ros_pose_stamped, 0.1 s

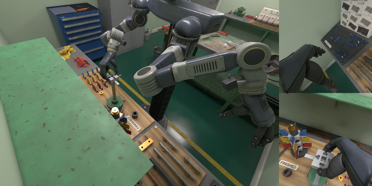R 401 36 280, -7 43 -90, 98 18 0, 50, tips 15 13 125, 23 78 126, 6 78 125, -10 42 56, -22 42 51. L 179 620 423, 0 0 -100, 2 -100 0, 96, tips 15 12 123, 21 -106 124, 4 -106 125, -13 -107 122, -28 -104 102. Base. Camera 584 617 791, -38 -56 -74, -86 50 7
right_pose: {position: {x: 0.4011, y: 0.0356, z: 0.2803}, orientation: {x: -0.624, y: -0.749, z: -0.144, w: 0.169}}
right_gripper: {position: 0.0502}
right_thumb: {thumb_x: 0.0149, thumb_y: 0.0129, thumb_z: 0.1247}
right_index: {index_x: 0.0235, index_y: 0.0779, index_z: 0.1257}
right_middle: {middle_x: 0.0063, middle_y: 0.0783, middle_z: 0.1252}
right_ring: {ring_x: -0.0104, ring_y: 0.0421, ring_z: 0.0559}
right_little: {little_x: -0.0219, little_y: 0.0418, little_z: 0.0505}
left_pose: {position: {x: 0.1792, y: 0.6201, z: 0.4229}, orientation: {x: 1.000, y: 0.010, z: -0.002, w: 0.001}}
left_gripper: {position: 0.0960}
left_thumb: {thumb_x: 0.0151, thumb_y: 0.0120, thumb_z: 0.1231}
left_index: {index_x: 0.0211, index_y: -0.1057, index_z: 0.1242}
left_middle: {middle_x: 0.0040, middle_y: -0.1062, middle_z: 0.1253}
left_ring: {ring_x: -0.0125, ring_y: -0.1069, ring_z: 0.1215}
left_little: {little_x: -0.0281, little_y: -0.1044, little_z: 0.1022}
base: {forward: 0.0000, left: 0.0000, turn_left: 0.000}

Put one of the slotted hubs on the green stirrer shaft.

right_pose: {position: {x: 0.4012, y: 0.0346, z: 0.2667}, orientation: {x: -0.625, y: -0.749, z: -0.144, w: 0.169}}
right_gripper: {position: 0.0353}
right_thumb: {thumb_x: 0.0171, thumb_y: 0.0346, thumb_z: 0.1215}
right_index: {index_x: 0.0226, index_y: 0.0675, index_z: 0.1243}
right_middle: {middle_x: 0.0061, middle_y: 0.0680, middle_z: 0.1229}
right_ring: {ring_x: -0.0106, ring_y: 0.0423, ring_z: 0.0557}
right_little: {little_x: -0.0215, little_y: 0.0418, little_z: 0.0505}
left_pose: {position: {x: 0.1790, y: 0.6201, z: 0.4229}, orientation: {x: 1.000, y: 0.010, z: -0.002, w: 0.001}}
base: {forward: 0.0001, left: 0.0000, turn_left: 0.000}
